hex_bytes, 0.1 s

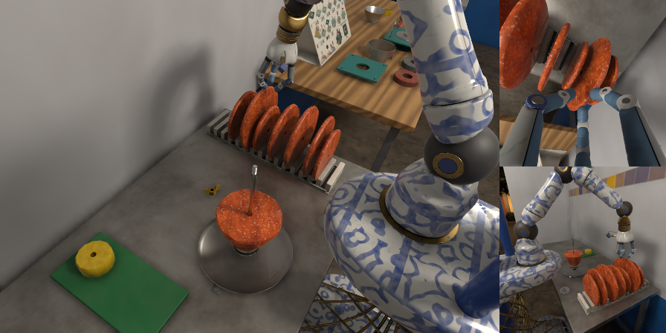R 101 508 855, -14 99 9, -82 -17 54, 26, tips 0 -21 147, 18 11 147, -18 11 147. Base. Camera 767, 5 71 70, 100 -7 0

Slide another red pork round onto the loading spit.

7F87E785E800800800D13800800800800800800800800800800800800
